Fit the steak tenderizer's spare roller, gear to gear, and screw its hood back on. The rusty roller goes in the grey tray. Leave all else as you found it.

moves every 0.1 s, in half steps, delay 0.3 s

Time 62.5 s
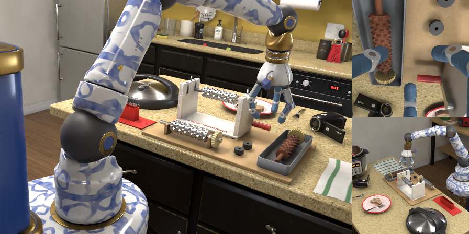C519 R566570491509599515456490589060t500462646i533518647m467519647e486494453

R398508502526552508500
R400512503527554506500
R401516504529554507500
R400520506529554507500
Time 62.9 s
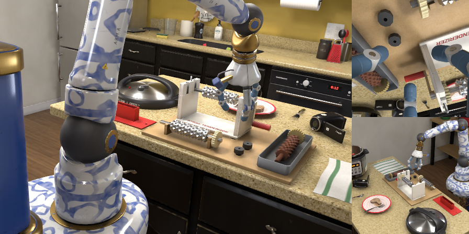C519 R545571491513594531494470595060t500462646i533518647m467519647e471486431

R404526511528552509500
R415532513526548508500
R440538515518534505500
R466536516509518504500
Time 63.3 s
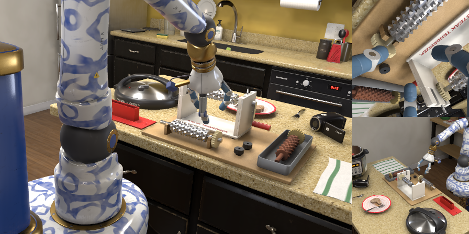C519 R524575493524587542531452582060t500462646i533518647m467519647e462486410

R485524512
hold
hold
hold
